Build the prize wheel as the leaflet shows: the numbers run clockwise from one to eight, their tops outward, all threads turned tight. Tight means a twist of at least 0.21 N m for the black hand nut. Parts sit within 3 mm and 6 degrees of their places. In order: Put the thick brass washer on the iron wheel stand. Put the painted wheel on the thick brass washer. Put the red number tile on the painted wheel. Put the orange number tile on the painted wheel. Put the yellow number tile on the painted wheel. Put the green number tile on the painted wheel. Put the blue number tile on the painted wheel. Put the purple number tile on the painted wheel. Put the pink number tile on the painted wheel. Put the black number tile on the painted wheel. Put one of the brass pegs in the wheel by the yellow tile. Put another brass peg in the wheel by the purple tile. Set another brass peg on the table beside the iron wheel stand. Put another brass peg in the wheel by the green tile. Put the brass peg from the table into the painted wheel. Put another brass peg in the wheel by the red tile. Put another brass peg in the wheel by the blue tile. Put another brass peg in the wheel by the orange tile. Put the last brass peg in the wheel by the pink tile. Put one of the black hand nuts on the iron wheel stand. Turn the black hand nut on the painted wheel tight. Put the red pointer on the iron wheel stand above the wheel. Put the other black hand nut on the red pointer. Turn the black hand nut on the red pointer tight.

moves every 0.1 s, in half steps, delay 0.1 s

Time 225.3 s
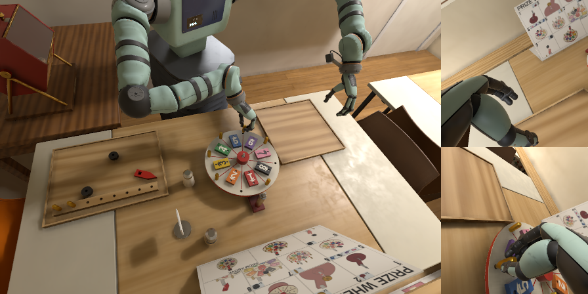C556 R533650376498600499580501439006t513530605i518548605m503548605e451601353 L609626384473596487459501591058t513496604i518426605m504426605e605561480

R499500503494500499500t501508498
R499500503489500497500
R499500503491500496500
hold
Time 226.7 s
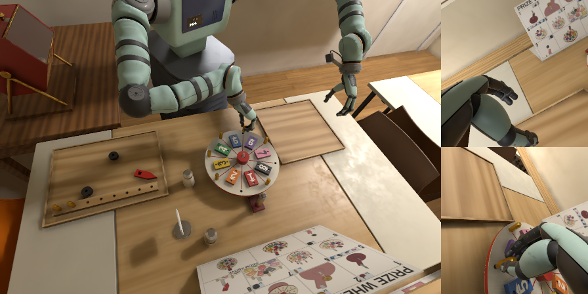C556 R533650376497600499580502439006t514530605i518548605m503547605e451601353 L609626384473596487459501591058t513496604i518426605m504426605e605561480

hold
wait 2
R498502501
R498502501501500502500
R498506501
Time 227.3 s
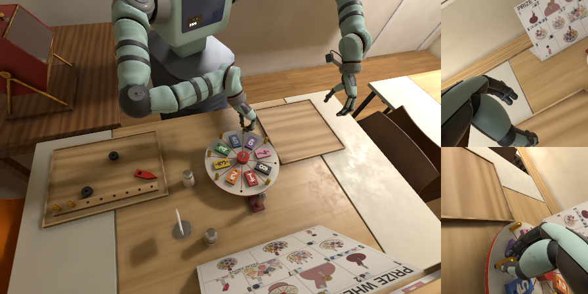C556 R533650376497600499580502440006t514530605i518548605m503547605e451601353 L609626384473596487459501591058t513496604i518426605m504426605e605561480

R498512501
R498518501
R498520501
R498512501
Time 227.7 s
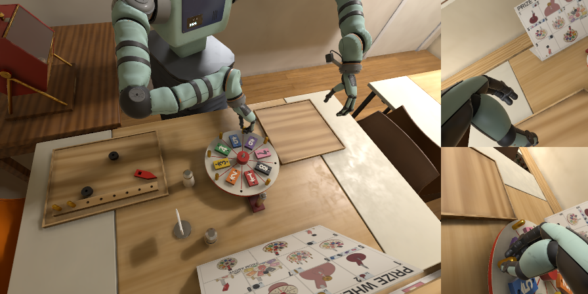C556 R533653376496600500580503440006t514530605i518548605m503547605e451602353 L609626384473596487459501591058t513496604i518426605m504426605e605561480

hold
Rt499508497
hold
R498504501t499506498i499497500m500497499
Rt500502500i500499500m500499500
Rt500499500i500501500m500501500
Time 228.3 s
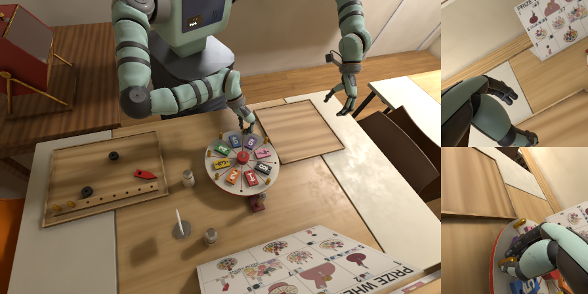C556 R533654376496600500580503440006t513530605i518548605m503547605e451603354 L609626384473596487459501591058t513496604i518426605m504426605e605561480

Rt500499500m500501500
Rt500498500i500502500m500502500
Rt500498500i500503500m500503500
Rt500494500i500506500m500506500
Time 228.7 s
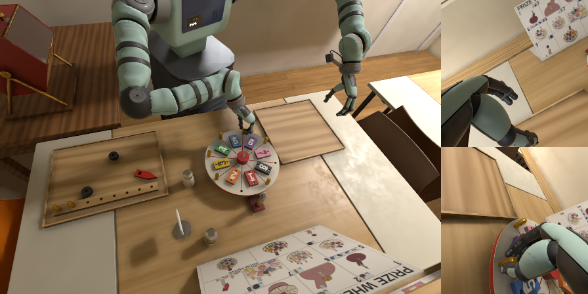C556 R533654376496600500580503440009t513528605i518550605m503549605e450603354 L609626384473596487459501591058t513496604i518426605m504426605e605561480

Rt500492500i500508500m500509500
hold
Rt500497499
hold
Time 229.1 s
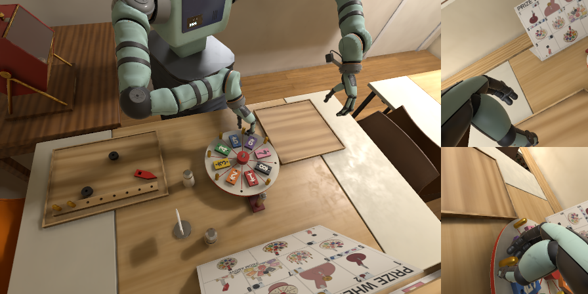C556 R533654376496600500580503440024t513521605i518557605m503557605e450603354 L609626384473596487459501591058t513496604i518426605m504426605e605561480

hold
R498496501
R498476501t499500500
R496458500e502470487
R478460488499506498500e483466484
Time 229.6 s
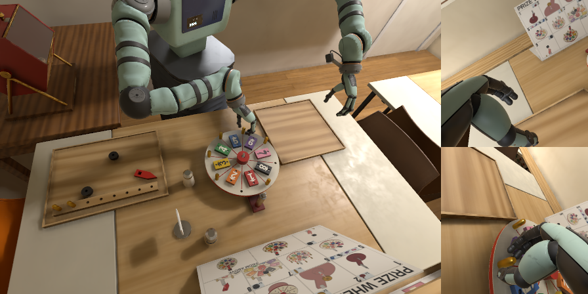C556 R533652376496600500580503440026t513520604i518558605m503559605e451602353 L609626384473596487459501591058t513496604i518426605m504426605e605561480

R455470476499512498500
R428486462500518500500
R408500453500524500500
R399506447500526500500
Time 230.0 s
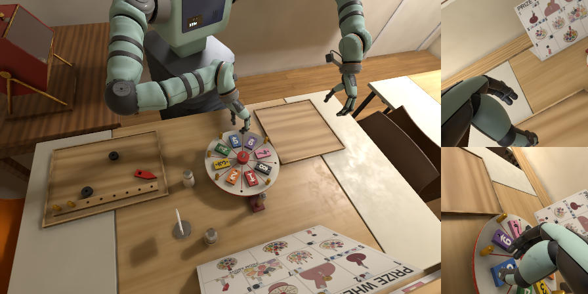C556 R524645371497600500574502433026t512520604i518558605m503559605e442596350 L609626384473596487459501591058t513496604i518426605m504426605e605561480

R395508445498526501500
R393510444498528501500
R394510446500528500500
R394510446500528500500e409444523
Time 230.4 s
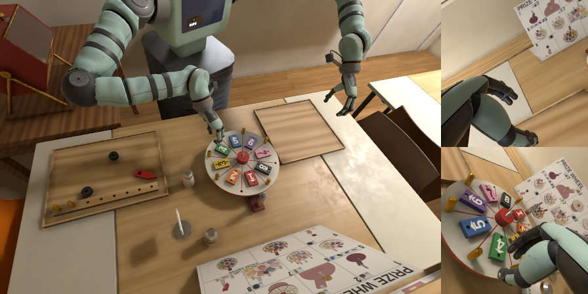C556 R501646359498600500559501420026t512520604i518558605m503559605e419590351 L609626384473596487459501591058t513496604i518426605m504426605e605561480

R395510445498528501500
R395508445498528501500
R394508443500526500500
R394510446500526500500
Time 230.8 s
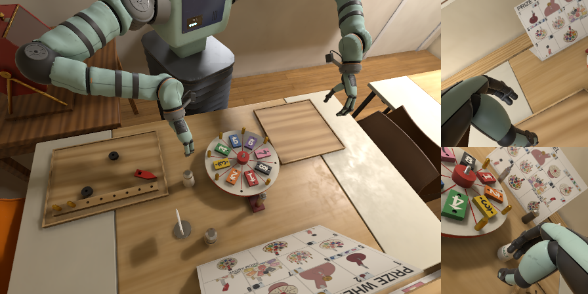C556 R478648346499600500541500409026t512520604i518558605m503559605e400577358 L609626384473596487459501591058t513496604i518426605m504426605e605561480

R394508446498528501500
R395508445498528501500
R395508445500528500500
R395508445500528500500
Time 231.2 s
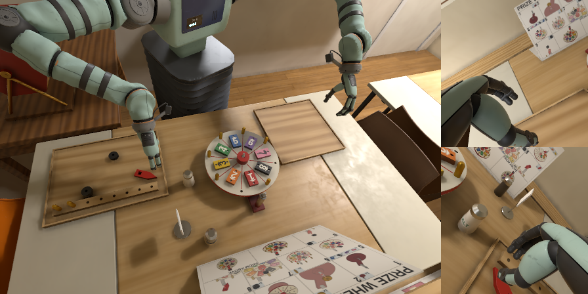C556 R455650334499600500522500402026t512520604i518558605m503559605e389564366 L609626384473596487459501591058t513496604i518426605m504426605e605561480

R395508445498526501500
R394508446498526501500
R395508447500528500500
R396508446500528500500
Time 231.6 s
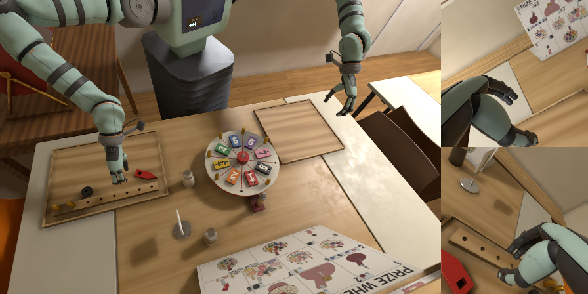C556 R432651321499600500502500400026t512520604i518558605m503559605e386556372 L609626384473596487459501591058t513496604i518426605m504426605e605561480

R395508445498528501500
R395508445498526501500
R400508449497526499500
R418506459498522501500
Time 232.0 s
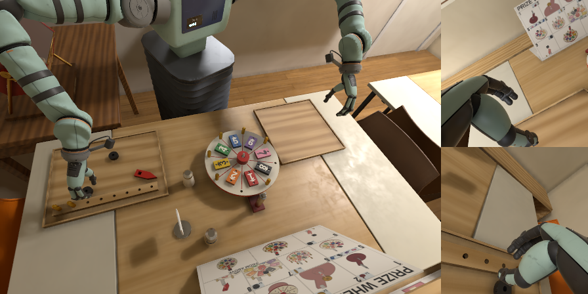C556 R409653309500600501481501402026t512520604i518558605m503559605e386555373 L609626384473596487459501591058t513496604i518426605m504426605e605561480

R442504470500516500500
R469504484
R488502496498502501500
hold
